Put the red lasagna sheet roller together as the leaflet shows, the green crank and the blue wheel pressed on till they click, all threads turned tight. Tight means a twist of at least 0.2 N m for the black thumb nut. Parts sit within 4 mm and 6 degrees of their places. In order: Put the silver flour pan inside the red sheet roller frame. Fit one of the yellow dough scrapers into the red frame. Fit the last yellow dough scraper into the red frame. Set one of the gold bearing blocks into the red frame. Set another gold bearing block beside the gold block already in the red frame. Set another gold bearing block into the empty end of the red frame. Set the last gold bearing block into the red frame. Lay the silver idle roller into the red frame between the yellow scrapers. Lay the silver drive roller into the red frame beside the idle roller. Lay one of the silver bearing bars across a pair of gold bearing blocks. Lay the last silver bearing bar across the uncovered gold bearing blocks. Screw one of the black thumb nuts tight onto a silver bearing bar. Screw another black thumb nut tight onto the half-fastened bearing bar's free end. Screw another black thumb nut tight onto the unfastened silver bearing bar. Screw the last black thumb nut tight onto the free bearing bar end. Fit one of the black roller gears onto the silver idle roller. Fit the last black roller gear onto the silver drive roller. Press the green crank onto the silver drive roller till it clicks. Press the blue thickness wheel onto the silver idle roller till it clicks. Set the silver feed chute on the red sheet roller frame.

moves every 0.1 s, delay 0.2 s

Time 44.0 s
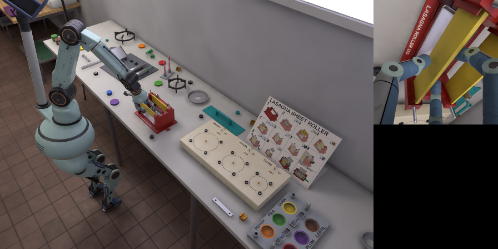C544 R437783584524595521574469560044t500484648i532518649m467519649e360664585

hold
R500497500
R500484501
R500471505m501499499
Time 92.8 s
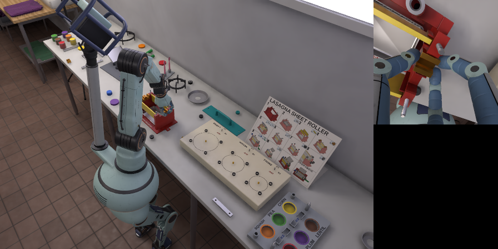C544 R468783573514598512563500422021t500467650i511505646m490504646e442659508

Rt500496499i502502500m498502500
Rt500495499i502502500m498502500
Ri503503500m497502500
Rt500497499i503503501m497503501
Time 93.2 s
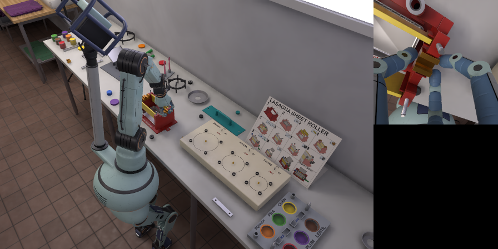C544 R468783573514598512563500422028t500462649i513506646m487506646e442659508

Rt500499499m497502501
Rt500500499
hold
hold
R500484500
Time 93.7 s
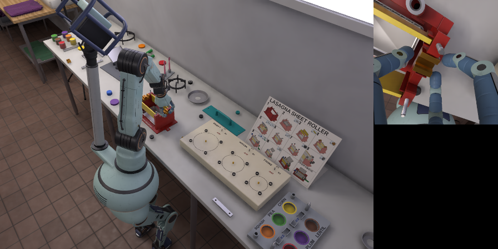C544 R468783573514598512563500422037t500458647i517509647m484509646e442659508

R498468502500499500500
R489465513498491500500
R478471527496483500500
R471481539495480500500
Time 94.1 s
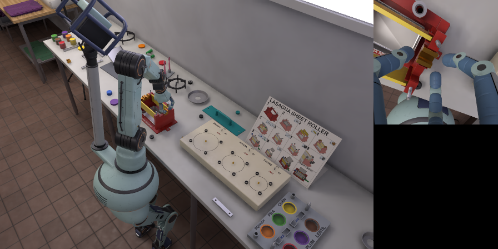C544 R467774574514598512565500424037t500458647i517510647m484509647e440658503

R467490543496479500500
R466496543496479500500
R465498543496479500500
R465500544497479501500
